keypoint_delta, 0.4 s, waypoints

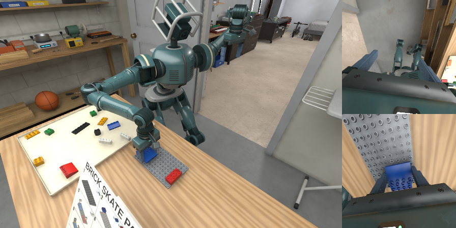R -103 596 495, 0 100 0, -69 0 -73, 63. L 320 305 918, 0 100 0, -85 0 -52, 110. Base. Camera 626, 0 60 80, 100 0 0

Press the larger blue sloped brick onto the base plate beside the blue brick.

R505503501488500494501498509 L500500500 B500500500
